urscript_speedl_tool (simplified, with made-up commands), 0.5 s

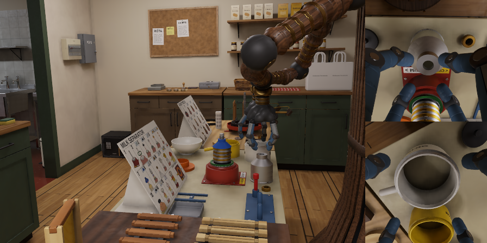R 377 424 1782, 0 100 0, -99 0 -14, 147, tips 0 -83 179, 83 0 179, 0 84 179, -83 0 179. L 332 398 1474, 0 100 0, 55 0 -83, 59, tips 0 39 179, 40 0 179, 0 -39 179, -40 0 179. Base. Camera 1337, -1 19 98, 100 3 0

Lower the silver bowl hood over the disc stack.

right: speedl(in_tool([0.000, 0.000, 0.000, 0.00, 0.00, 0.00]), a=5)
right: rq_move(62)
right: set_thumb([0.000, 0.000, 0.000])
right: set_index([0.000, 0.000, 0.000])
right: set_middle([0.000, 0.000, 0.000])
right: set_ring([0.000, 0.000, 0.000])
left: speedl(in_tool([-0.004, 0.004, 0.076, 0.00, 0.00, 0.00]), a=5)
left: rq_move(178)
left: set_thumb([0.000, 0.000, 0.000])
left: set_index([0.000, 0.000, 0.000])
left: set_middle([0.000, 0.000, 0.000])
left: set_ring([0.000, 0.000, 0.000])
set_base([0.000, 0.000, 0.000])
